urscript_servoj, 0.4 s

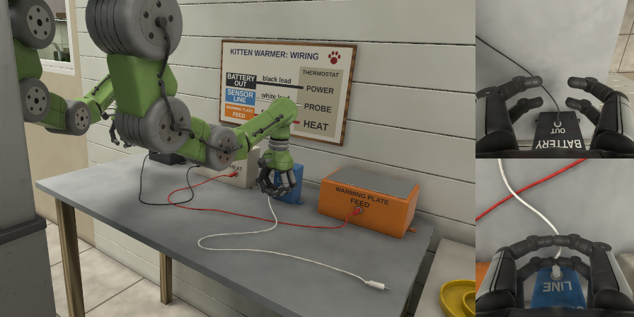R joints 1 11 41 51 134 129 46, 578 -207 41, 1 0 -100, 5 100 0, 0, tips 18 -7 129, 18 4 130, -18 9 129, -18 -8 128. L joints 23 -10 65 60 63 -151 -54, 472 360 102, 1 0 -100, 7 100 0, 34, tips 18 25 130, 18 -25 131, -18 -25 131, -18 25 131. Torso joints 730. Base. Camera -308 -680 466, 78 55 -30, 58 -81 5
servoj([0.0213, 0.1936, 0.7189, 0.8934, 2.3415, 2.2450, 0.7976]) # right
rq_move(255) # right
set_thumb([0.018, -0.007, 0.129]) # right
set_index([0.018, 0.004, 0.130]) # right
set_middle([-0.018, 0.009, 0.129]) # right
set_ring([-0.018, -0.008, 0.128]) # right
servoj([0.3979, -0.1785, 1.1260, 1.0465, 1.0948, -2.6294, -0.9432]) # left
rq_move(186) # left
set_thumb([0.018, 0.025, 0.130]) # left
set_index([0.018, -0.025, 0.131]) # left
set_middle([-0.018, -0.025, 0.131]) # left
set_ring([-0.018, 0.025, 0.131]) # left
set_torso([0.730])
set_base([0.000, 0.000, 0.0000])

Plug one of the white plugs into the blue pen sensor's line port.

servoj([0.0221, 0.1980, 0.7265, 0.8882, 2.3331, 2.2548, 0.7889]) # right
rq_move(186) # right
set_thumb([0.018, -0.024, 0.131]) # right
set_index([0.018, 0.025, 0.131]) # right
set_middle([-0.018, 0.028, 0.131]) # right
set_ring([-0.018, -0.027, 0.131]) # right
servoj([0.3992, -0.1845, 1.1304, 1.0501, 1.0969, -2.6314, -0.9425]) # left
set_middle([-0.018, -0.026, 0.131]) # left
set_base([0.000, 0.000, -0.0001])
